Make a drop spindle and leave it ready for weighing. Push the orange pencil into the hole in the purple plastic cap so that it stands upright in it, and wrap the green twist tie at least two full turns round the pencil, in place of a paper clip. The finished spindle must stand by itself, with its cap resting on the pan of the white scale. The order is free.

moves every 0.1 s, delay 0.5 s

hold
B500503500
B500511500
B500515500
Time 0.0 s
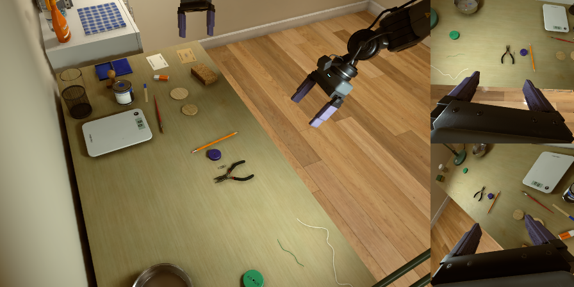C549 R483646498499576435409526533094e526592606 L558653412446582481470502596094e650545406

B500510500
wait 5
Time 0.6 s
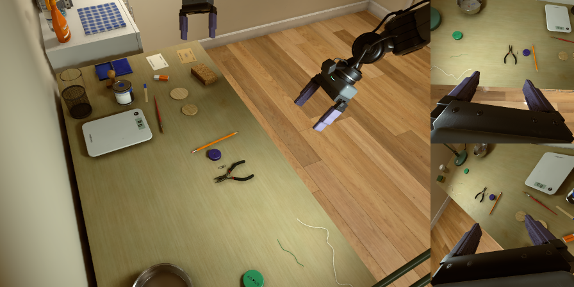C549 R485646493499576435409526533094e528592601 L560653407446582481470503596094e652545402

R504495482502506502460 L487488503500506504468
R508491464504513503460 L474475506500513508500
R510489455504515504460 L470469505500515509500
R509489458504515504500 L469470508501515509500
R509489459504515504460 L470471508501515509500
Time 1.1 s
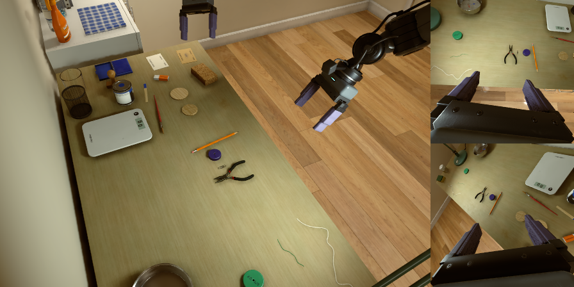C549 R484646494499576435409526533094e528592602 L560653408446582481470502596094e652545402

R510489458505515504500 L471471507501516510500
R510489459505515504500 L471471507501515510500
R510489460505515504500 L471471508501515509500
R510489461504515504500 L471471508501515509500
R510488459504514504500 L473472506500514509500
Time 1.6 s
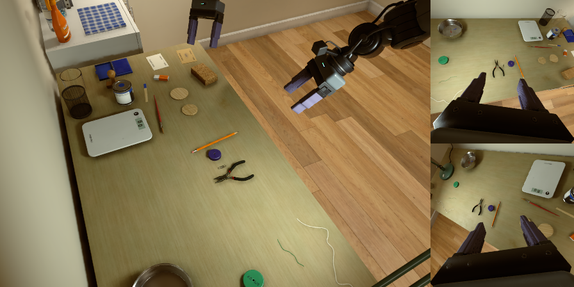C549 R489641472477580445420517557061e531596586 L544638412431572499497499600062e646536395

R510489460505514504500 L484483504500509505500
R510489463504514504500
R507493478502509503500
R502497494
L500500502
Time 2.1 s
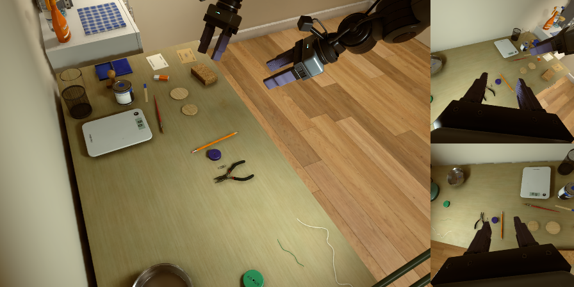C549 R494635450458582461439506579050e520590561 L528622417421558521526500597062e641533391

hold
hold
hold
R500501500 L500501500
R500504500e504505499 L500504500e501506501
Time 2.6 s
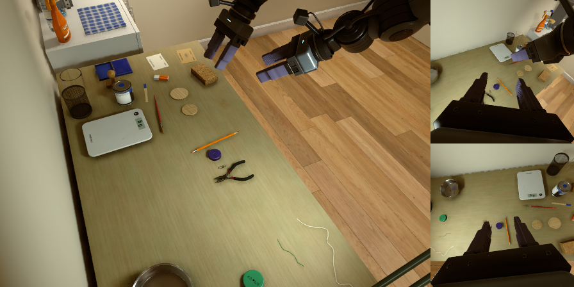C549 R497632440450582471450500586050e519584545 L527620417422558523528500596062e640533391

R501508500e504510499 L500508500e501510501
R501512500e501513499 L500512500e500512500
R499515500e499516500 L500515500e499515499
R499519500e499519500 L500519500e500520500
R500523500e500520500 L500523501e501524502
R500524500e501520499 L500525500e502527503
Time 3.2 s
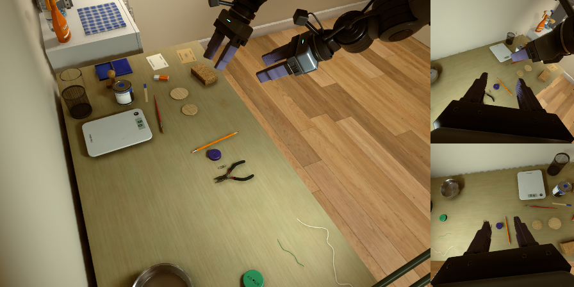C549 R497633439450582471450500586050e520586545 L527621417422558523528500596062e641535391

R500523500e501520500 L500523499e501524502
R500521500e500520500 L500520499e500520500
R500519500e500520500 L500519500e500519500
R500519500e500520500 L500520500e500520500
R500520500e500520500 L500521500e500520500
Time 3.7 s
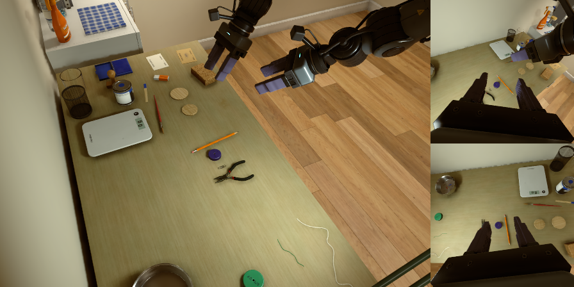C549 R497644439450582471449500586050e520597545 L527632417422558523528500596062e641547392

R500519500e499520500 L500519500e500519499
R500520500e499520500 L500519500e500519500
R500521500e500520500 L500521500e500521500
R500520500e501520500 L500521500e500521500
R500519500e500520500 L500519500e500519500
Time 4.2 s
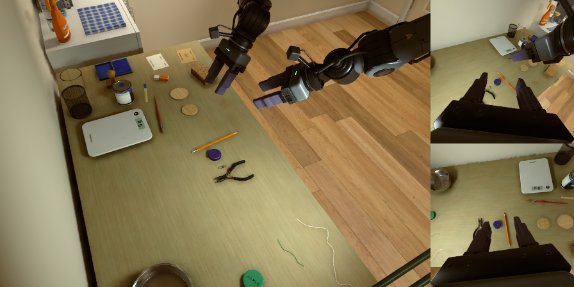C549 R497656439450582471449500586050e520608545 L527644417422558523528500596062e641559392

R500520500e500520500 L500520500e500520500
R500520500e500520500 L500520500e500520500
R500520500e500520500 L500520500e500520500
R500519500e500520500 L500519500e500519500
R500520500e500520500 L500520500e500520500
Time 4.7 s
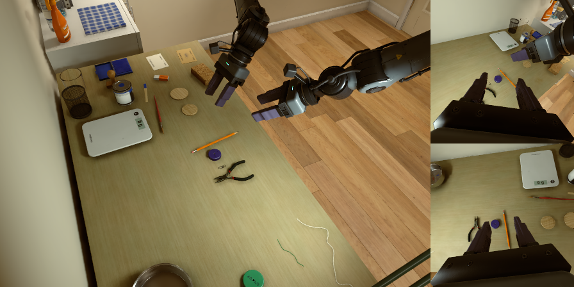C549 R497667439450582471449500586050e520619545 L527655417422558523528500596062e641570392

R500519500e500520500 L500519500e499519499
R500519500e500520500 L500519500e500519499
R500519500e500520500 L500520500e500520500
R500521500e500520500 L500521500e500521500
R500521500e500520500 L500520500e500520500
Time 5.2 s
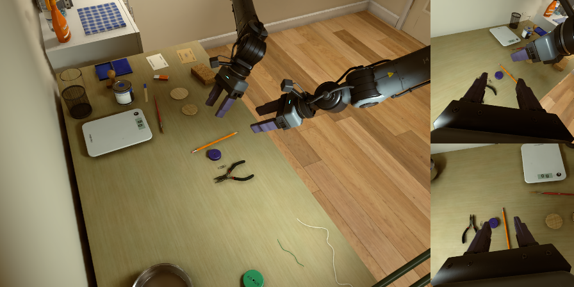C549 R497678439450582471450500586050e520630545 L527666417421558523528500596062e641582392

R500519500e500520500 L500519500e500519500
R500519500e500520500 L500520500e500520500
R500520500e500520500 L500520500e500519500
R500520500e500520500 L500520500e500519500
R500519500e499520500 L500518500e499518499
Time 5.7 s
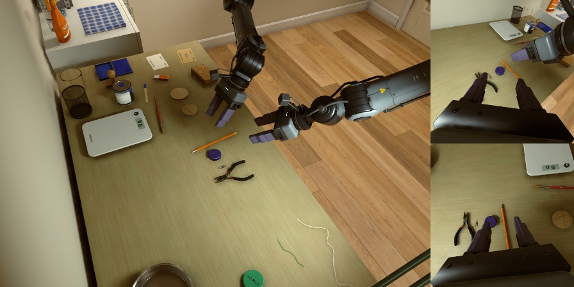C549 R497690439450582471449500586050e520642545 L527678417422558523528500596062e641593392

R500515500e498520500 L500515500e498514497
R499511500e499516500 L500511500e498509497
R499507500e500509500 L500507500e499506499
Re500503500 Le500504500
R501502500
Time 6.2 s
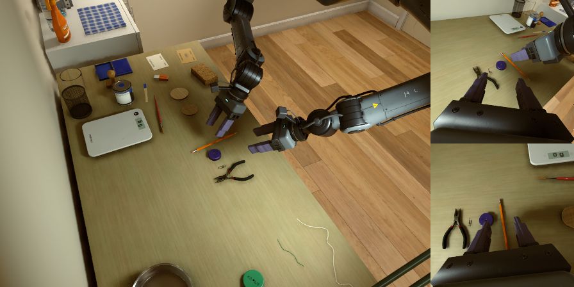C549 R497701439450582471449500586050e520653545 L527689417422558523528500596062e641603392

hold
hold
hold
R494509495501500500472
R488517491
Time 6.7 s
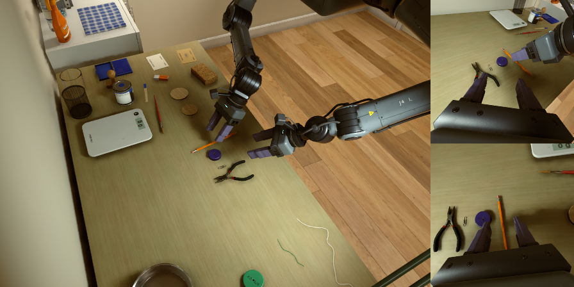C549 R497705439450582471450500586050e519658545 L527693417422558523528500596062e641606391

R491517493
R497513497
R500508500
hold
hold
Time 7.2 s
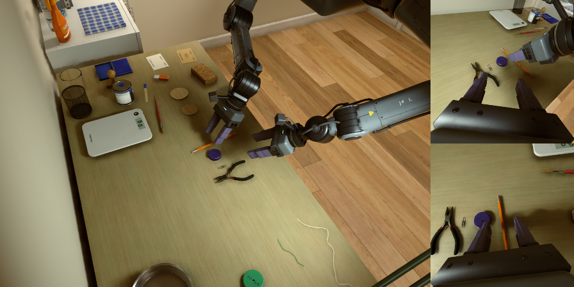C549 R494709437450582472450499586050e521657543 L527693417422558523528500596062e641606391

R499500501500500500478
hold
hold
hold
hold
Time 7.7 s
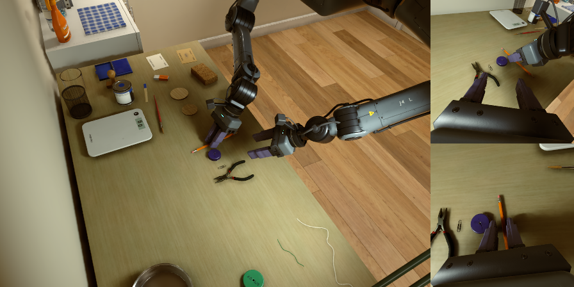C549 R494712436450582471449500586022e522657542 L527693417422558523528500596062e641606391

hold
Re497498500
Re490495500
Re485492500
R499501500e484491499
Re486490497
Re487489496
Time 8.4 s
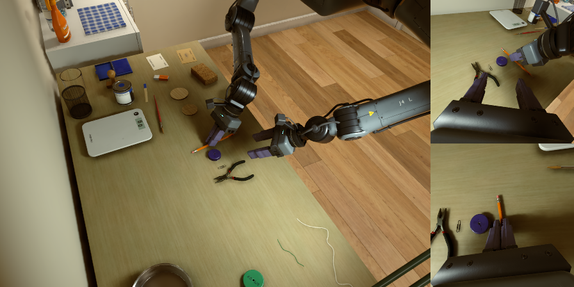C549 R494712437450582471449500586007e521657542 L527693417422558523528500596062e641606391

Re487488494
Re487487492
Re488485491 L500500500
Re489483489
R501498500e490483489 L498502501
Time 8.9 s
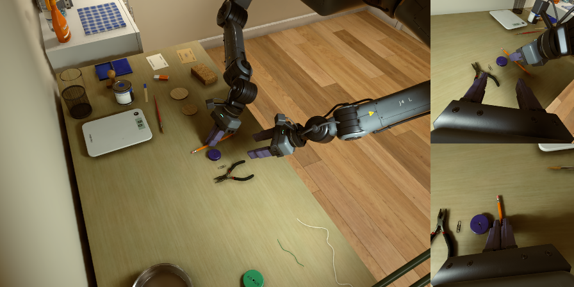C549 R493712436450582471450500586007e513651541 L527693417422558523528500596062e641606391

R500484500500501499500e493490495 L484508504
R499470500499501498500 L469514508
R496471501496503494500 L460516511
R493479500493506489500 L460517512
R493487499492507487500 L461517511500500500500
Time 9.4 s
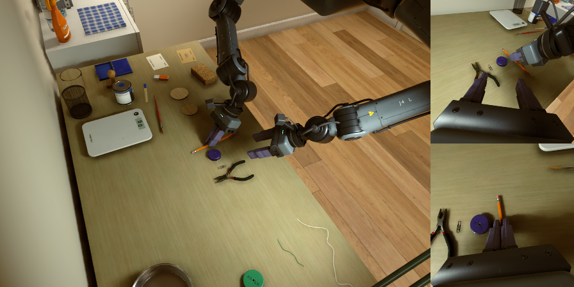C549 R494712436450582471449500586007e506643536 L526694417422558523528500596062e641608391

R494492499492507487500 L464516510
R494494500491507487500 L477510507
R493493500491507486500 L491504503
R494493499491506486500
R494494499491507487500
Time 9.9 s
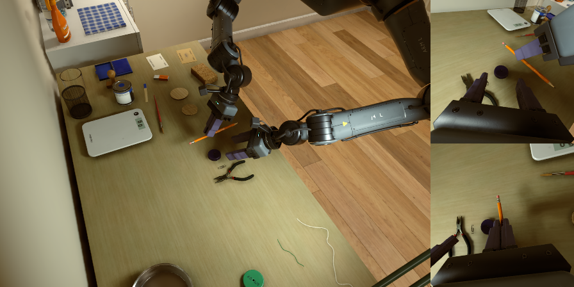C549 R491699436460586467457515589007e506645540 L506702423421557523528500596062e632636401

R493494499492507487500
R493493499492507486500e501504504
R493492499491507486500
R493493499491507487500
R494493499491507487500
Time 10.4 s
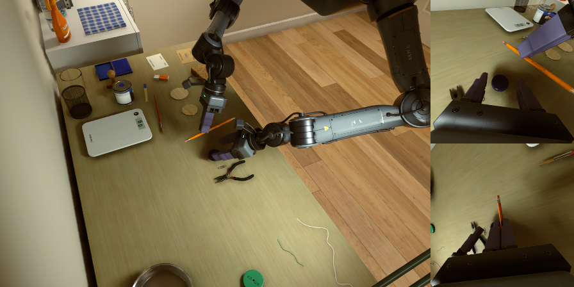C549 R488696436478587456477539589007e508650545 L500705425421557523528500596062e626641403

R493492499492507487500
R492492499492507486500
R493492499491506486500
R493492499491506487500
R492492500491507487500
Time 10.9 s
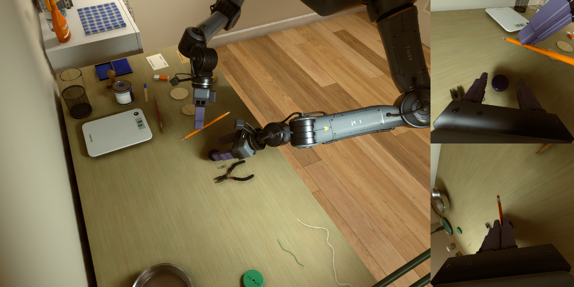C549 R484691436494582443501557582007e509653547 L500705425421557523528500596062e627641403

R492492499491507487500
R492492499492507487500
R493492499492507487500
R493492499492506488500
R495495500495504492500
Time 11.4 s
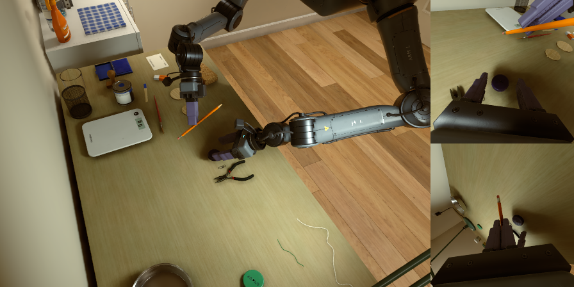C549 R480687435506572430528566570007e511654548 L500705425421557523528500596062e627641403

R498498500498502497500
hold
R500500500
R499500500500500500500
hold
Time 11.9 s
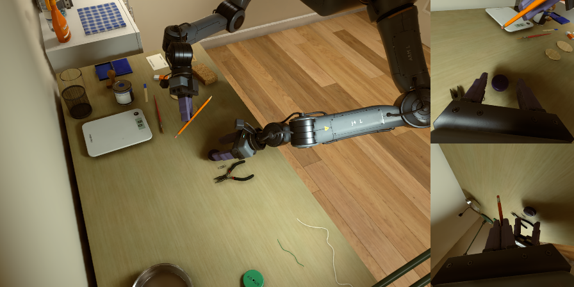C549 R476683435512559420549566556007e513655549 L500705425421557523528500596062e627641403

L499501500500500500497
L493505502
L487510503
L488512503
L493511502
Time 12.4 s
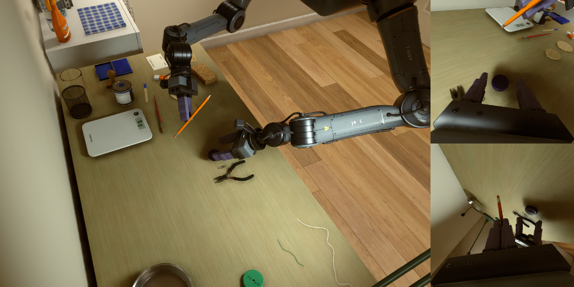C549 R476683435511559420550566556007e513656549 L500705425421557523528500596062e627641403

R501500500 L498508501
hold
hold
L500499500500500500471
hold
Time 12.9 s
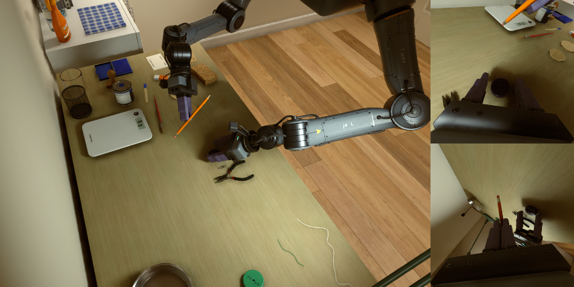C549 R476683435511559420550566556007e513656549 L495710426421557523528500596059e622646406

hold
hold
hold
hold
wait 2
L500485500500500501500
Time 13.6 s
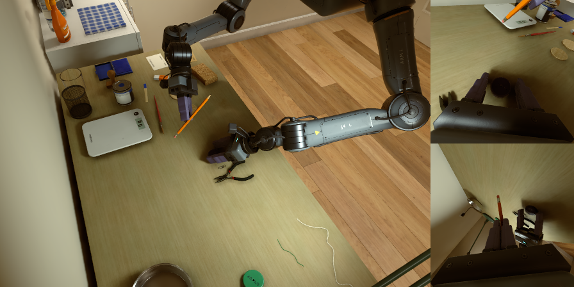C549 R476683435511559420550566556007e513656549 L495711426421557523528500596050e622646406

L502469502499500503500
L507462506497500507500
L511462511495500512500
L513464514494500515500
L513464515493500517500
L513464515493500517500e525493508
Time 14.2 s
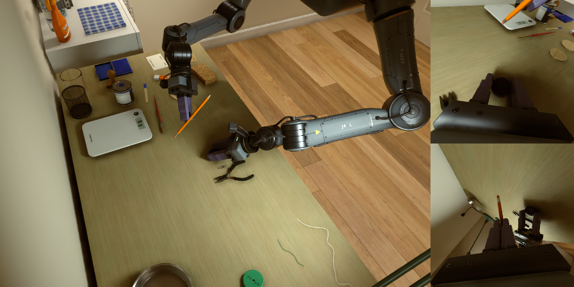C549 R476683435511559420550566556007e513656549 L495706426421556523528501596043e624644404

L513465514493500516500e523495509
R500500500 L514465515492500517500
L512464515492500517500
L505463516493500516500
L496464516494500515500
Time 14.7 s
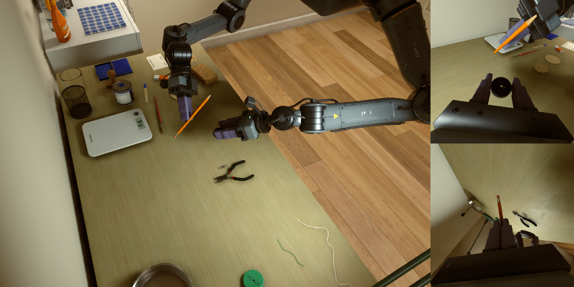C549 R476683435511559420550566556007e513655549 L502685433409537518526518595043e637637405

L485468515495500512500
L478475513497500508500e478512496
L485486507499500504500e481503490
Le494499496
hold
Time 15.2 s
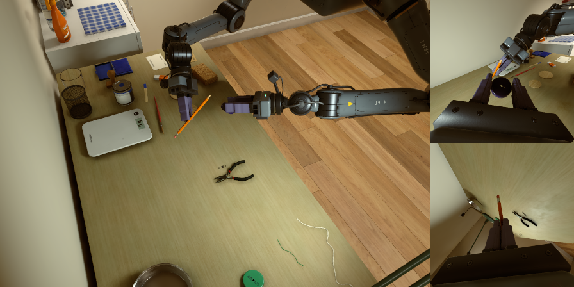C549 R476683435511559420550566556007e513656549 L507665441402511515518537591030e645637409

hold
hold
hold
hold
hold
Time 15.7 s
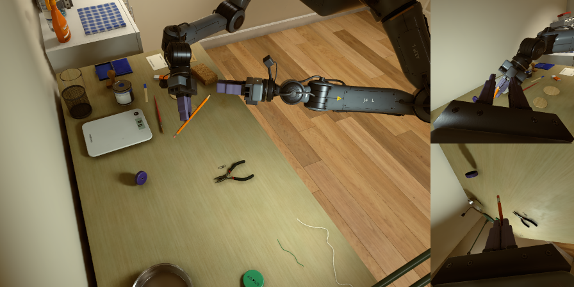C549 R476682435511559420550566556007e513655549 L500656445401501514513542590030e639640408

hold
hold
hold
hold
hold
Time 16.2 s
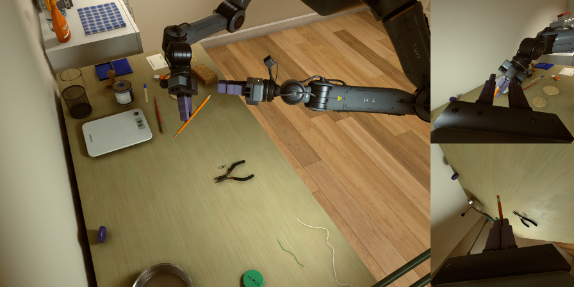C549 R476683435511559420550566556007e513655549 L501656445401501514513542590030e639640408

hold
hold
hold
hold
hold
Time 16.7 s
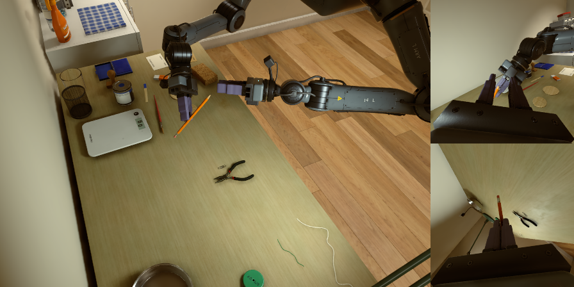C549 R476683435511559420550566556007e513655549 L501656445401501514514542590030e639640408

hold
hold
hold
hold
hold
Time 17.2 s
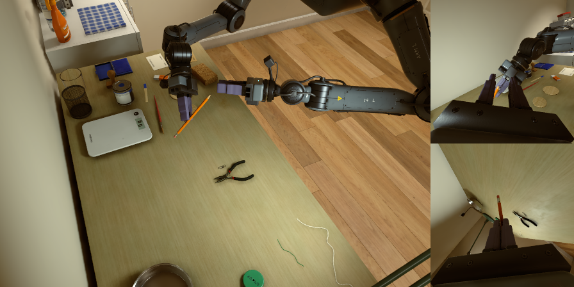C549 R476683435511559420550566556007e513655549 L501656445401501514514542590030e639640408

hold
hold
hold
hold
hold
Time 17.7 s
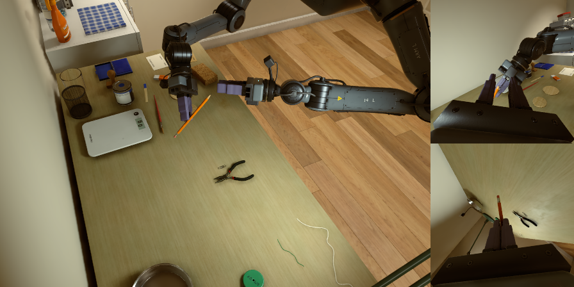C549 R476683435511559420550566556007e513655549 L501656445401501514514542590030e639640408

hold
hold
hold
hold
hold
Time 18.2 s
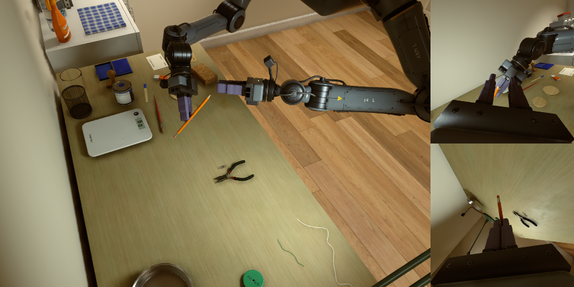C549 R476683435511559420550566556007e513655549 L501656445401501514514542590030e639640408

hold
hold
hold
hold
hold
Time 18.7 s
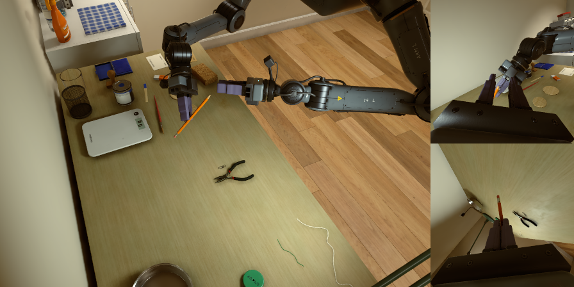C549 R476683435511559420550566556007e513655549 L501656445401501514513542590030e639640408

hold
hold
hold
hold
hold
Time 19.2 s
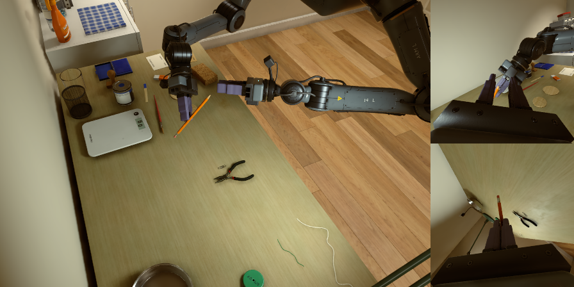C549 R476683435511559420550566556007e513655549 L501656445401501514514542590030e639640408

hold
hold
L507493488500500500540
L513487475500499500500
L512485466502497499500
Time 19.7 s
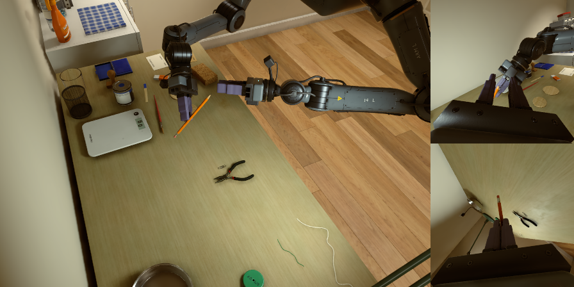C549 R476683435511559420550566556007e513655549 L501656445401501514513542590030e639640408

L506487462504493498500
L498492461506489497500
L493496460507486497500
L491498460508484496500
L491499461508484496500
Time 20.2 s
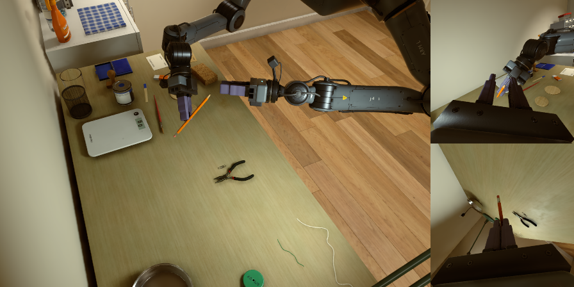C549 R476683435511559420550566556007e513655549 L504653438401501513513542590030e642630402

L491499462508485496500
L491500462508485496500
L491499462508484496500
L492499462508484495500
L492499462508485495500
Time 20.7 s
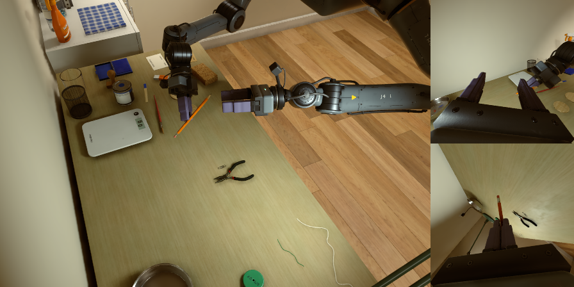C549 R476683435511559420550566556007e513655549 L502649416401508490493530595070e641628400

L492500462508485496500
L492500463508484496500
L493500463508484496500
L493499463508485496500
L493499463508485495500
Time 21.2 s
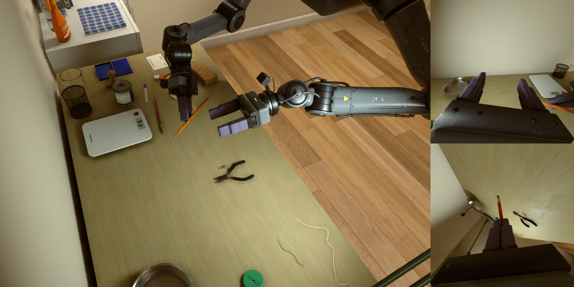C549 R476683435511559420550566556007e513655549 L497649394409519464467516593070e634633401

L493500463508485495500
L493500464508485496500
L493500464508485496500
L494500464508485496500
L494499466508485496500
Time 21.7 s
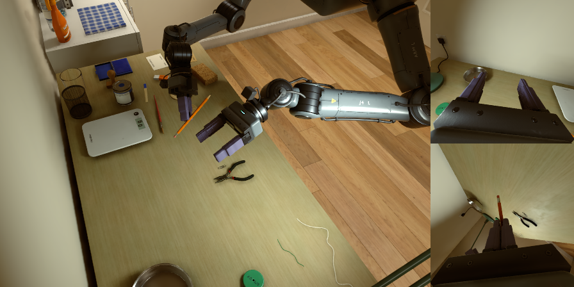C549 R476683435511559420550566556007e513655549 L492649373425533443441506581070e622640401

L494499470508486496500
L496500481505492497500
L499500493501497499500
L501500499500499500500
L501500500
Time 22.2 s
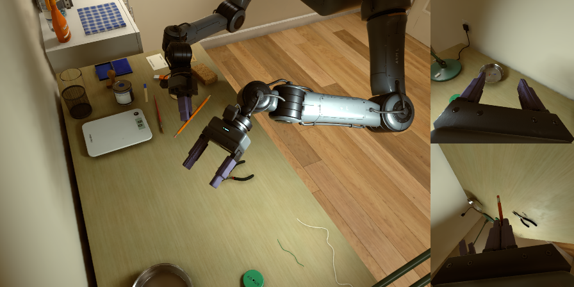C549 R476683435511559420550566556007e513655549 L488649353447549431421501561070e602645403

hold
hold
L520507505501502499524e517513510
L540515509502503498500e534523521
L548520511502504498500e539524527
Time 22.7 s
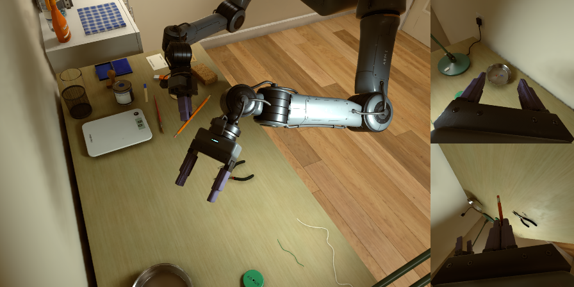C549 R476683435511559420550566556007e513655549 L487649346456555428415500552070e596645403

L548518511502504499500e538523530
L547517510502504498500e534522534
L547517509502504498500e529520538
L547518510502504498500e526518539
L547519511502504498500e523515538
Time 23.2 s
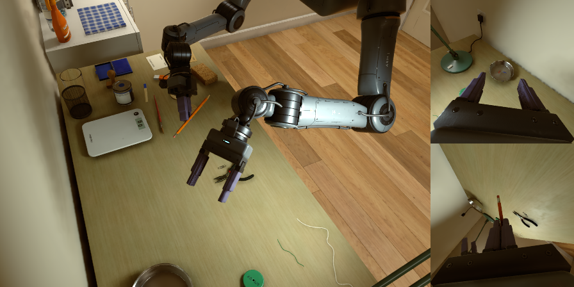C549 R476683435512559420550566556007e513655549 L498653349455557431416500555070e607653411

L546518510502504498500e522510535
L546517510502504498500e524505531
L547518510502504498500e528500527
L547518510502504498500e531496524
L546517510502504498500e532493524
